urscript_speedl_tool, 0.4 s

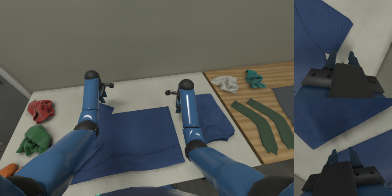R 205 720 474, 0 100 3, -14 3 -99, 40. L -302 720 557, 2 100 8, 6 -9 99, 40. Base. Head 0 52. Camera 1624, 0 79 62, 100 0 0

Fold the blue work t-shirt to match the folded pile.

speedl(in_tool([-0.102, -0.053, -0.004, -0.03, 0.00, -0.47]), a=5) # right
rq_move(147) # right
speedl(in_tool([0.118, 0.003, -0.006, 0.12, -0.02, 0.49]), a=5) # left
rq_move(147) # left
set_base([0.000, 0.000, 0.000])
set_head([0.00, 0.00])
